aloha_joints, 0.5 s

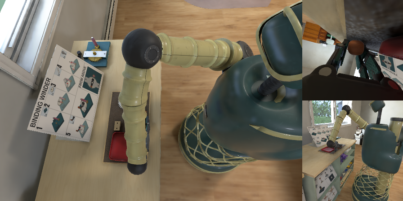R joints 130 -16 47 107 -51 -103 -2, 511 36 789, -2 -92 -40, 100 -3 0, 33. Torso joints 405. Base. Camera 395 269 1668, 8 -37 -93, -100 -2 -8
[2.274, -0.275, 0.825, 1.876, -0.895, -1.795, -0.035, 0.29, 0.405, 0.000, 0.000, 0.000]

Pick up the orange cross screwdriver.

[2.353, -0.205, 0.860, 1.851, -0.848, -1.873, -0.090, 0.00, 0.404, 0.000, 0.000, 0.000]
